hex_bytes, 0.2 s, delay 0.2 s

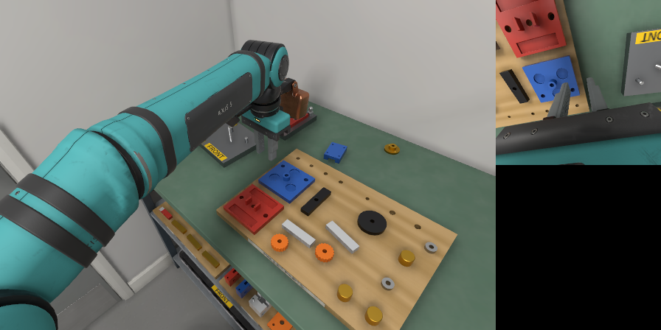R 8 468 549, -1 100 0, -69 -1 72, 30. Camera 560, -6 68 73, 100 8 0

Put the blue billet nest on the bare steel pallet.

7F37808788028037F0B9F
